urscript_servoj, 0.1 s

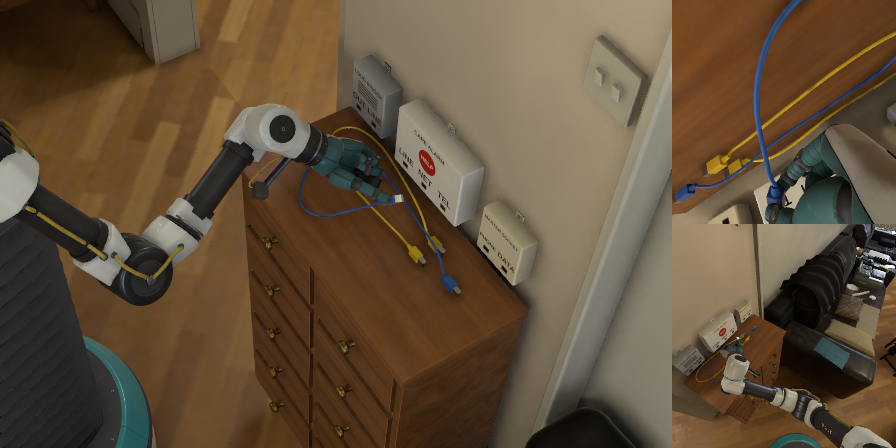R joints 20 27 93 -16 -76 -75, 504 -550 89, 14 -97 -18, 64 23 -73, 1, tips 15 36 124, 16 59 125, 7 45 63, -10 42 56, -22 41 51. Torso joints 334. Base. Camera -473 -1175 1511, 49 36 -79, 62 -79 2
servoj([0.3557, 0.4635, 1.6302, -0.2713, -1.3299, -1.3054])
rq_move(252)
set_thumb([0.015, 0.036, 0.124])
set_index([0.016, 0.059, 0.125])
set_middle([0.007, 0.045, 0.063])
set_ring([-0.010, 0.042, 0.056])
set_little([-0.022, 0.041, 0.051])
set_torso([0.334])
set_base([0.000, 0.000, 0.0000])

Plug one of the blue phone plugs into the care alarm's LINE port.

servoj([0.3840, 0.3617, 1.6229, -0.3433, -1.3633, -1.5963])
rq_move(255)
set_thumb([0.016, 0.047, 0.120])
set_index([0.018, 0.048, 0.121])
set_ring([-0.010, 0.042, 0.057])
set_little([-0.021, 0.041, 0.051])
set_base([0.000, 0.000, 0.0007])
